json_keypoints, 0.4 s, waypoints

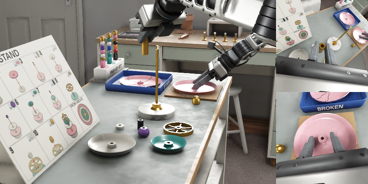R 448 -376 31, 76 7 -64, 9 -100 0, 44. L 557 91 286, 50 -58 -64, -75 -66 0, 17. Base. Camera 352 1195 484, 19 -94 -30, -98 -20 0
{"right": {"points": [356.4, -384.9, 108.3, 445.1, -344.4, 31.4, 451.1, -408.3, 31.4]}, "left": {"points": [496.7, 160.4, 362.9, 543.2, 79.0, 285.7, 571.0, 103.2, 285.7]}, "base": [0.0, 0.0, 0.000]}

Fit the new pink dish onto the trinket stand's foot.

{"right": {"points": [359.5, -385.1, 105.3, 448.3, -344.8, 28.3, 454.2, -408.7, 28.4]}, "left": {"points": [496.4, 160.4, 363.0, 546.2, 81.8, 286.0, 567.5, 100.3, 286.0]}, "base": [-0.2, 0.0, 0.000]}
